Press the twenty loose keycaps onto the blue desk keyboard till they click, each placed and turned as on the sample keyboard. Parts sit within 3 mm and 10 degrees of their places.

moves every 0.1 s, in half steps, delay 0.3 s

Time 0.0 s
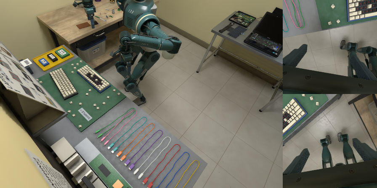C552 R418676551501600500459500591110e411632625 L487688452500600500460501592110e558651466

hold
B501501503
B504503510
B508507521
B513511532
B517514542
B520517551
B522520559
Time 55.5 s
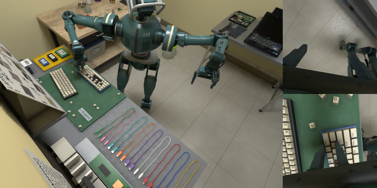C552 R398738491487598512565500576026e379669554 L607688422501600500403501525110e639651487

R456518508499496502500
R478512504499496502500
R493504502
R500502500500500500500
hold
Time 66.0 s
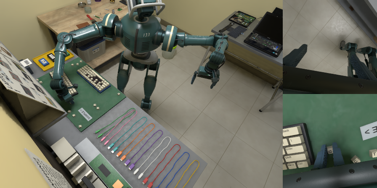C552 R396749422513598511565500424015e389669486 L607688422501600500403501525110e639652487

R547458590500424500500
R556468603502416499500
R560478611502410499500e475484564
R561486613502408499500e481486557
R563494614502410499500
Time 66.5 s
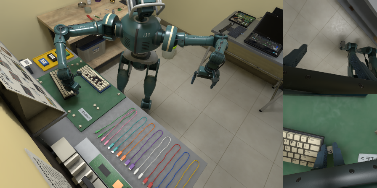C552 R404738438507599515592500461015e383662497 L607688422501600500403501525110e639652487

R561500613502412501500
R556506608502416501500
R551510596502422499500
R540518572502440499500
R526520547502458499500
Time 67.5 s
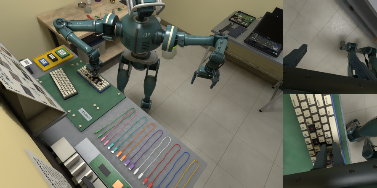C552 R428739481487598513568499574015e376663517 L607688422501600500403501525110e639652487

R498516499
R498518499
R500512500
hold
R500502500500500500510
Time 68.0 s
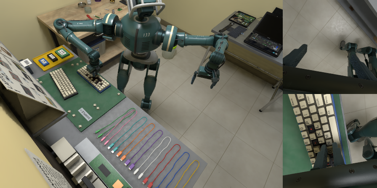C552 R427741481488598513568499574015e376664517 L607688422501600500403501525110e639652487

R500500500500500500507
hold
R500500500
hold
hold
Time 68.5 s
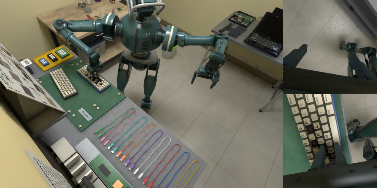C552 R427742481488598513568499573022e376664516 L607688422501600500403501525110e639652487

R500494500e501488498
R499490502502500501478e501490498
R500492500
hold
hold
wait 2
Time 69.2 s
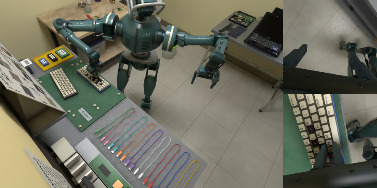C552 R427741481488598513568499574016e377663516 L607688422501600500403501525110e639652487

hold
R500506500
R500514500
R500520500
R500520500
R499520502
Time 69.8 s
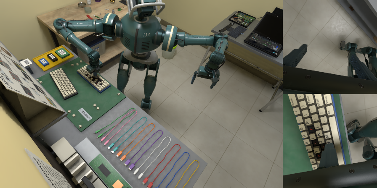C552 R427741481488598513568499574000e377663516 L607688422501600500403501525110e639652487

hold
hold
R488498499500502500500
R472480496500502500526
R444470492
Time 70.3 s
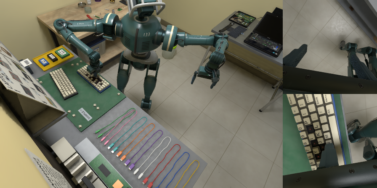C552 R427743481487598513568499574000e377664515 L607688422500600500403500525110e639652487

R420470489500504500500
R398478485
R386484484500506500500
R382490483499506502500
R382494483501506502500
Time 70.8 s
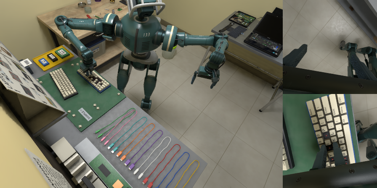C552 R417738479488598513569499572018e375664526 L607688422501600500403501525110e639652487

R382496483501504502500
R382498485499504502500
R382502485499506502500
R382504483500506500500
R383504481500506500500e500490473
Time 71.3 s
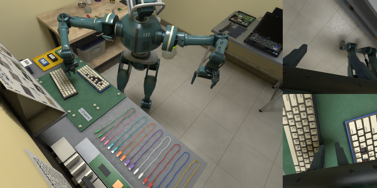C552 R383735474488598514573499569026e376666539 L607688422501600500403501525110e639652487

R381506480499504502500e498488462
R381510480499504502500e500486448
R385514481499506502500
R389516481
R403522482499504502500
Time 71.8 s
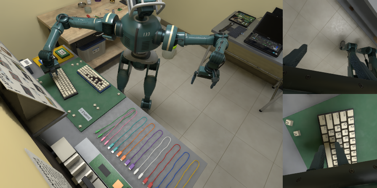C552 R352737470489598515576499565026e375664534 L607688422501600500403501525110e639651487

R427524485
R453524489499502502500
R477518493
hold
R501502498499500502500
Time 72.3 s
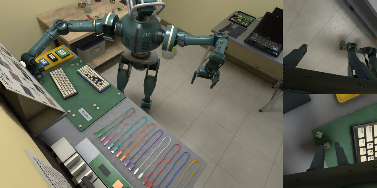C552 R328742467490598515579499562026e376665517 L607688422501600500403501525110e639652487

R501500498
hold
R498512499
R501522498498498499500
R501526498
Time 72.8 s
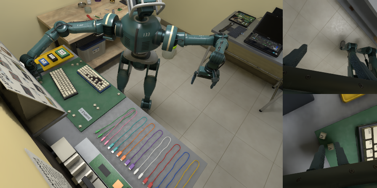C552 R326743466489598515579500561026e377666514 L607688422501600500403501525110e639652487

R501524498
R501518498
R500510500
hold
hold
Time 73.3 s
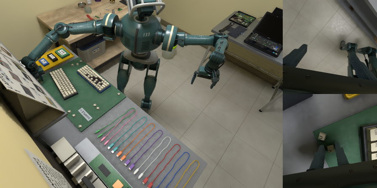C552 R326749465489598514578500562026e377668512 L607688422501600500403501525110e639652487

R500500500500500500487
hold
hold
hold
R500500500500500500496
hold
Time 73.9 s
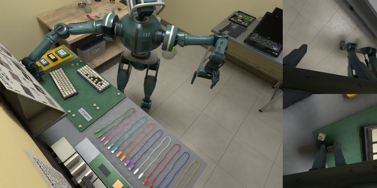C552 R326749466489598514578500562016e377669512 L607688422501600500403501525110e639652487

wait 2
R506484500
R518468503
R546456507500498500500
R574456509502496501500
R601460510502496501500
R615468512501496498500
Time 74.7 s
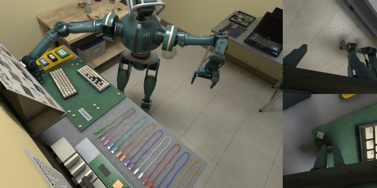C552 R328746466489598514578500562015e377667515 L607688422501600500403501525110e639652487

R623474515501496498500
R625480513501496498500
R625486513502496499500
R627490514502494499500
R629494514501494498500
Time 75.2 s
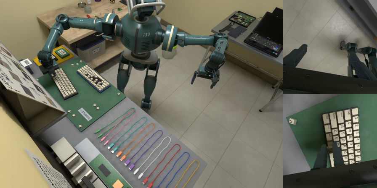C552 R357736469488598513576501565015e375664533 L607688422501600500403501525110e639652487

R627496514501496498500e500494494
R627498514501496498500e498488477 Le499492504
R629502514501494498500
R627506514501494498500
R627510514502496499500
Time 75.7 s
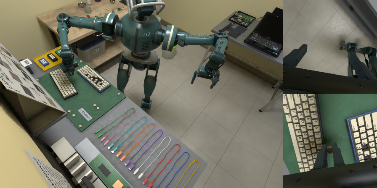C552 R389733473487598513573500569015e375665537 L607688422501600500403501525110e639651487

R619514512502496499500
R607520510501496498500e511488410
R583526509501496496500e514492423
R554526507
R526518503
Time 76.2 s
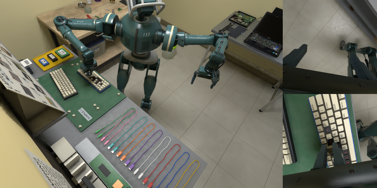C552 R421735476486598513569500572015e376662522 L607688422501600500403501525110e639651487

hold
hold
R500500500
hold
R500506500500498500500
R499514502
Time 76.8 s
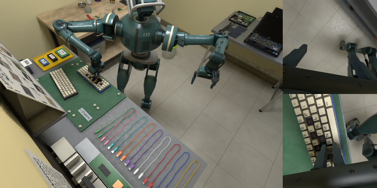C552 R431740478488598513568499573015e378661509 L607688422501600500403501525110e638651487

R499514502
R500510500
hold
R500502500498500501510
R500502500498500501507
R500500500500500500500
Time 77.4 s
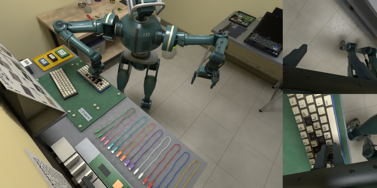C552 R431742478488598513568499574015e378662509 L607688422501600500403501525110e639651487

R500500500
hold
hold
R499496502
R499490502500500500478
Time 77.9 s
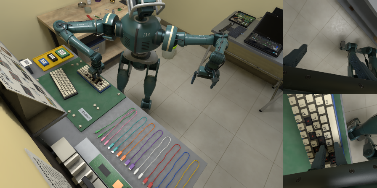C552 R431742478487598513568499574022e378662509 L607688422501600500403501525110e639651487

hold
hold
R500500500
R500502500
R500506500
R500514500
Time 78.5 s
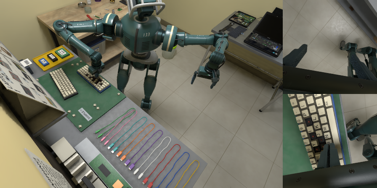C552 R431741478487598513568499574000e378662509 L607688422501600500403501525110e639651487

R500518500
R500520500
R499520502
hold
hold
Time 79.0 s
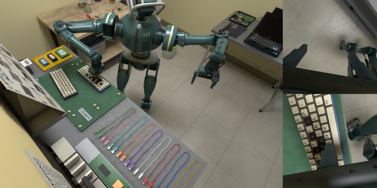C552 R431742478487598512568500574000e378663509 L607688422501600500403501525110e639651487

R500500492501498498500
R501482475500494500526
R503474445500484500500
R505476424500472500500e522478446
R505484404500464500500e527476435
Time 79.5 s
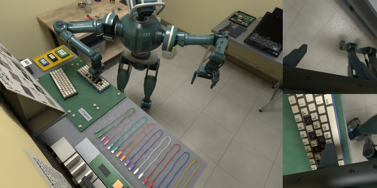C552 R431742477488599512567500574000e378663509 L607688422501600500403501525110e639651487

R504492393500460500500e535482429
R503498388500458500500
R505500389500458500500
R505504389500458500500
R504510391500458500500
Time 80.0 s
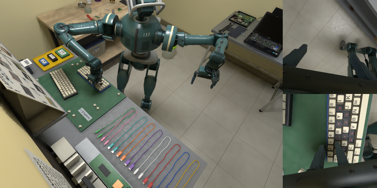C552 R432738454484598508543499590026e384658495 L607688422501600500403501525110e639651487

R503514397498460499500
R503518409498464499500
R501520432498472499500
R501522454500480500500
R500516477
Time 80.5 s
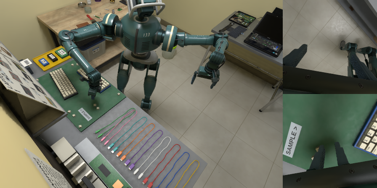C552 R433740426483599502507499600026e395660479 L607688422501600500403501525110e639651487

R500506494498496501500
hold
hold
hold
hold
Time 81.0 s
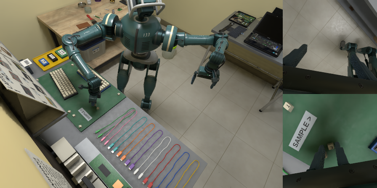C552 R434744417482598500495499600026e400663473 L607688422501600500403501525110e639651487

R498512499500498500500
R498522499501496498500e503504497
R498528499502496499500
R500522500
R500518500
R498510499
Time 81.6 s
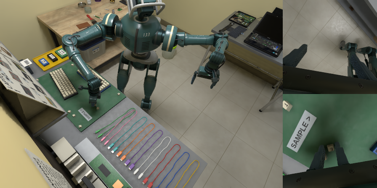C552 R433746417483599500493499600026e400663473 L607688422501600500403501525110e639651487

hold
hold
R500500500500500500487
hold
hold
hold
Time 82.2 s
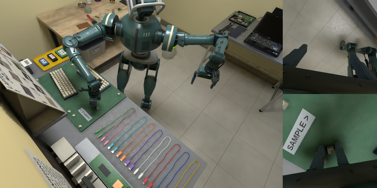C552 R433750417483599500493499600026e401665472 L607688422501600500403501525110e639651487

R502500501500500500495
hold
R500500500
hold
hold
